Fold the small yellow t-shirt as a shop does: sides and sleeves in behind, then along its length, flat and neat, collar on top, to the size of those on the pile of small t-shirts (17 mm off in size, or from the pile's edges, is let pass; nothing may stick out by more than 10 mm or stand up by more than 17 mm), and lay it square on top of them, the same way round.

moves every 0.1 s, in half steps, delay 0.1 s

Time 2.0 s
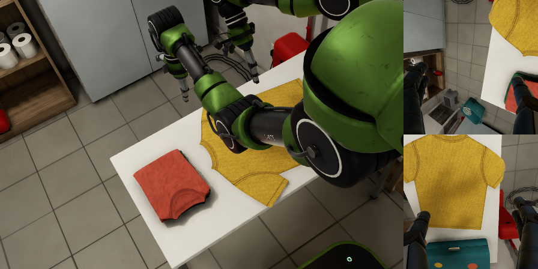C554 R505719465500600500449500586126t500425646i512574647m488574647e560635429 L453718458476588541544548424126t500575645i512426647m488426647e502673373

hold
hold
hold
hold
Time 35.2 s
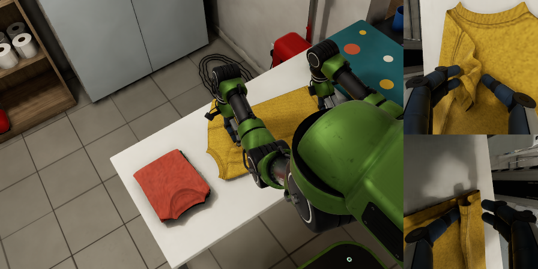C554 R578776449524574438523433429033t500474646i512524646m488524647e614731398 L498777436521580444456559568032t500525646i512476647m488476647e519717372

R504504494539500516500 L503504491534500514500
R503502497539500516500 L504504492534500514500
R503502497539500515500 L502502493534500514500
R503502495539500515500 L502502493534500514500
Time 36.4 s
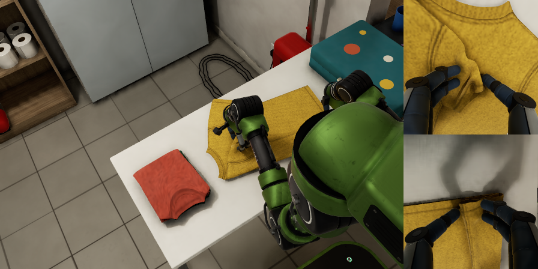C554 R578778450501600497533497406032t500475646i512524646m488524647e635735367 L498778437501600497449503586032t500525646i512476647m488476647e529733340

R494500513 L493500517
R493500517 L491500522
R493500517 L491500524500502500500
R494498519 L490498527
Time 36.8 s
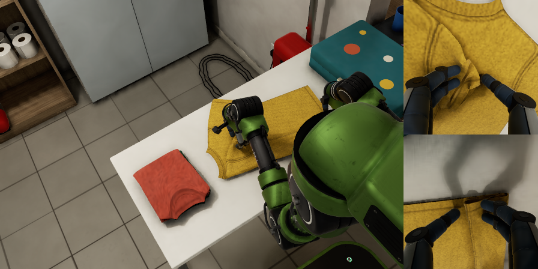C554 R577778453500600500533500406032t500475646i512524646m488524647e634735368 L497779440500600500449500586032t500525646i512476647m488476647e528732342

R494498519 L489498529
R492498522 L487498532
R491500524 L488498534
R490500527 L487498536
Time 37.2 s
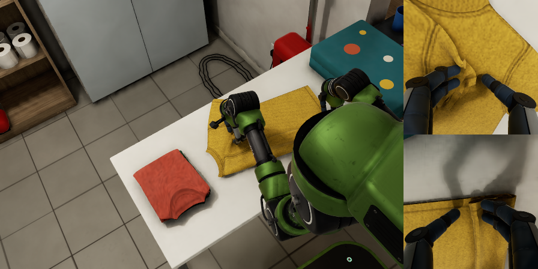C554 R576778456500600500533500406032t500475646i512524646m488524647e632736371 L495779445500600500450500587032t500525646i512476647m488476647e527731347

R489500525 L487498538
R488498527 L487498536
R488498527 L487498536
R488498527 L485498537
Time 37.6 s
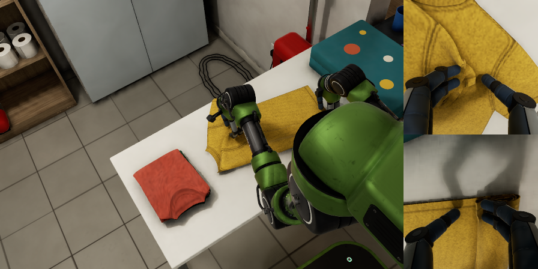C554 R574779461500600500533500406032t500475646i512524646m488524647e629736375 L493779451500600499450500587032t500525646i512476647m488476647e525728353

R488498527 L485498537501502502500
R489498529 L487498536
R489496529 L489496535
R489492531 L487494536
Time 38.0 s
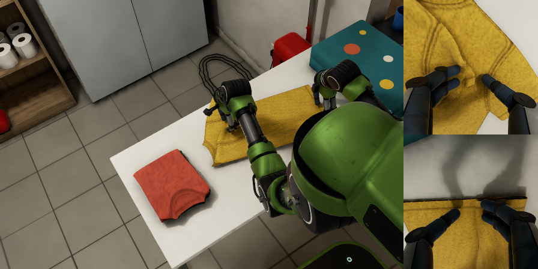C554 R572779466500600500533500406032t500475646i512524646m488524647e626735379 L490779458499600499451500587032t500525646i512476647m488476647e523725360

R487490532 L487490536
R486486534 L485486537
R483482537 L485482539
R484480539 L486480540
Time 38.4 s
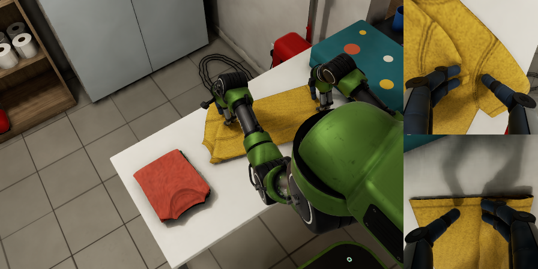C554 R570777472500600500533500406032t500475646i512524646m488524647e623735384 L488778465499600499451500587032t500525646i512476647m488476647e521721366

R482478540 L485478539
R482476542 L486476540
R482474542 L484474541
R483472544 L484472541
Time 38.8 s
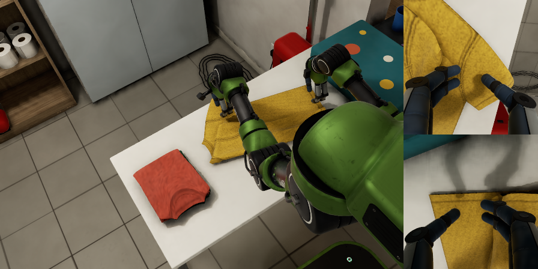C554 R567774479500600500533500406032t500475646i512524646m488524647e619733391 L485774472499600499451500587032t500525646i512476647m488476647e519716373

R481472544 L484472541
R484478535 L488476534
R490486520
hold
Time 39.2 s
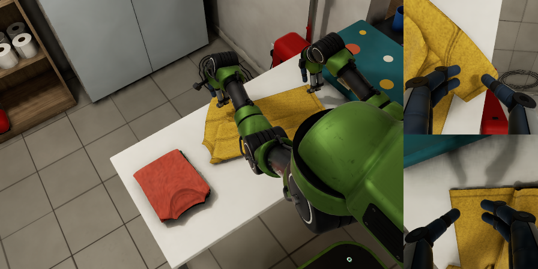C554 R564770487500600500533500406032t500475646i512524646m488524647e614731398 L483770479499600499451500587032t500525646i512476647m488476647e516709381

hold
hold
hold
R503498491t500501500m500499499 L503500491
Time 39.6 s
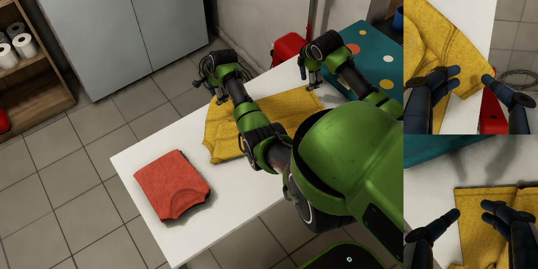C554 R563769488500600500533500406032t500475646i512524646m488524647e614731399 L482769480499600500451500587032t500525646i512476647m488476647e516708382

R505500484t500507498i500495499m500494498 L507498483
R510498467t500503500i500497500m500497500 L513498468
R515498455t500507498i500494499m500494499 L520496458
R518498441t500499501i500501501m500501501 L523498444
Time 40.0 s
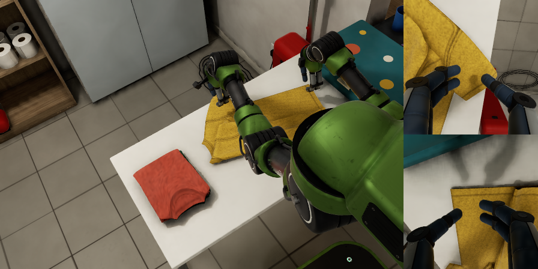C554 R564769486500600500533500406025t500479645i512521646m488521646e615731397 L483769478499600500451500587032t500525646i512476647m488476647e517710379

R522500434i500501501 L528498438
R523502431 L528502434
R523504431m500501500 L528504434499500498500
R523508435 L526508439
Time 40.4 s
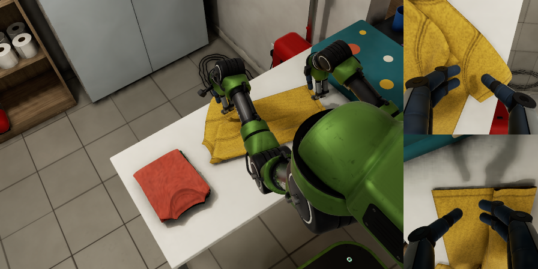C554 R567769475500600501533501406025t500478645i512521647m488521647e620734389 L488769468499600500451499587032t500525646i512476647m488476647e520719369

R520514441 L524512446
R515518455 L517516456
R510520467 L513518468
R506522481 L507520483
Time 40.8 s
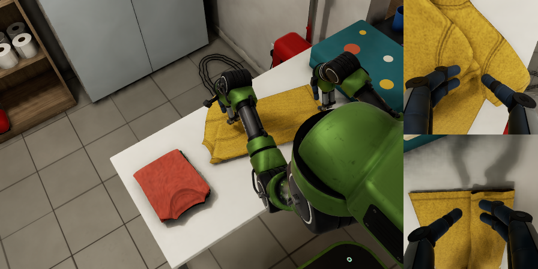C554 R570771465500600501533501406026t500478646i512521647m488521647e625735380 L492771459500600500451500587032t500525646i512476647m488476647e523725360

R503524491 L503522491
R501526496 L501522497
R499524498 L501520497
R500520500 L501518497
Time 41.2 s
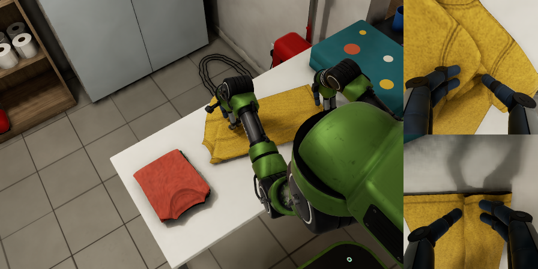C554 R571776463500600500533500406026t500478646i512521647m488521647e627735378 L492775457500600500451500587032t500525646i512476647m488476647e524726358

R502518499 L501516497
R502512499 L501512497
R501508497 L499508498
hold
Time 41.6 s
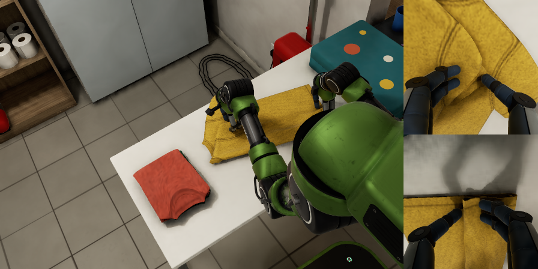C554 R571779463500600500533500406026t500478646i512521647m488521647e627735377 L492778457500600500451500587032t500525646i512476647m488476647e524726358

hold
hold
R501500496t500504500i500495500m500496500 L503496497505500503500t500495500i500504500m500505500
R503500495t500505500i500494500m500495500 L504496494510500505500i500505500
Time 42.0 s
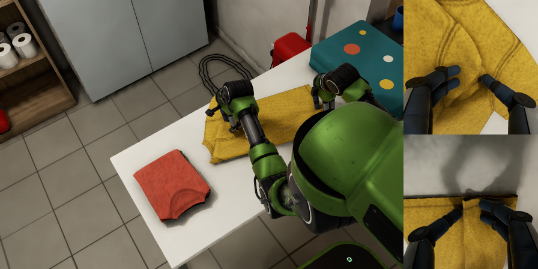C554 R571780463500600500533500406026t500478646i512521647m488521647e627735377 L492779457500600500451500587032t500525646i512476647m488476647e524726358

R504500492t500505500i500494500m500495500 L505496490515500506500t500495500i500505500m500506500
R504500492t500505500i500494500m500495500 L505498490512500504500t500495500i500505500m500506500
R503500491t500505500i500494500m500495500 L504498492509500503500t500495500i500505500m500506500
Rt500505500i500494500m500495500 L504500492t500495500i500505500m500506500
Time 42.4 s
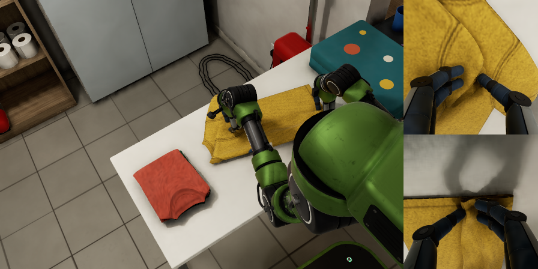C554 R572780462500600500533500406013t500484646i512514647m488515647e628735376 L493778456497600507451493587019t500518646i512482647m488483647e525728353

R502500493t500505500i500494500m500495500 L504500492t500495500i500505500m500506500
R502498493t500505500i500494500m500495500 L504500492t500495500i500505500m500506500
R503498491t500506500i500494499m500495500 L504500492t500494500i500505500m500506500
Rt500506500i500493499m500495500 L504500492t500494500i500505500m500506500
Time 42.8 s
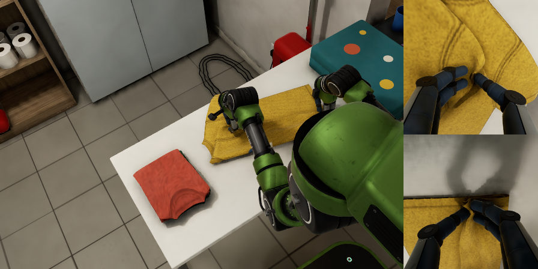C554 R572780461500600500533500406002t500490646i512508647m488510647e628736376 L493779455497600508451491587007t500512646i512488647m488490647e526729351

R502500493t500506499i500493499m500494499 L504500492t500494500i500505500m500506500
Rt500502499m500494499 L504500494t500494500i500505500m500506500
Ri500497499m500493500 Lt500494500i500505500m500506500
Li500506500m500505499
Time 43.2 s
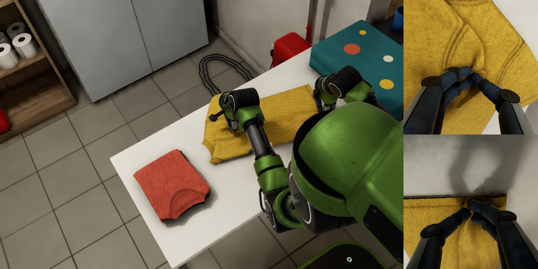C554 R572780460500600501533500406000t500490647i512505648m488506647e629736375 L494779454497600508451491587000t500506646i512493647m488495648e526729350

Rt500510496i500492497m500495497 L501498497t500495499i500507499
Rt500521490i500483492m500486492 Lt500491496i500507497m500508496
Rt500530482i500476487m500479487 Lt500479488i500516491m500517491
Rt500532480i500473485m500477486 Lt500470480i500523486m500524486
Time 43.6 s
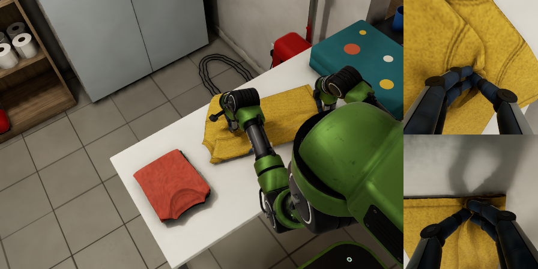C554 R572780460500600500533500406000t500492646i512505648m488505647e629736375 L494779454497600508451491587000t500505647i512495648m488497648e526729350

Rt500531480 Lt500470479i500524486m500525485
Ri500474485
Lt500475482
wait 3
R501496497 L501496497
R503492497 L501492496
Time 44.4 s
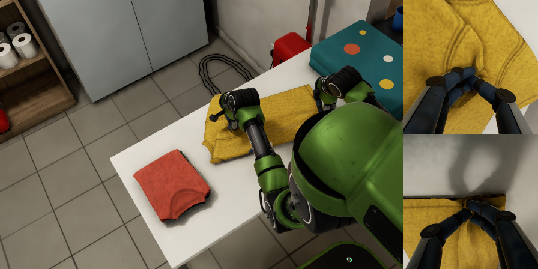C554 R572780460500600500533500406000t500493646i512504648m488504647e629736375 L494779454497600508451491587000t500499644i512498646m488501646e526729350

R504488492 L502488493
R505486490 L505484490
R504486488 L506484485
R506488485 L507488483m500521487
